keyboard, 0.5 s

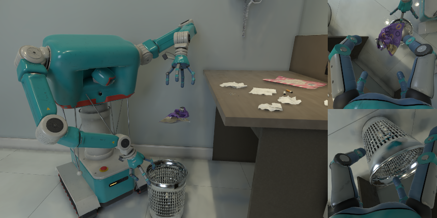R -93 625 886, 47 87 15, 83 -49 27, 81, tips 0 -50 123, 96 0 109, 0 44 123, -96 0 109. L 74 191 973, -6 91 -41, -96 6 28, 105, tips 0 59 123, 59 0 123, 0 -59 123, -59 0 123. Camera 898, 0 31 95, 100 0 0

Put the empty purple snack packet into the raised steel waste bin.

R> d13 f61 w4 x21 thumb 0 10 -1 index -2 0 1 middle 0 -15 -3 ring 2 0 1
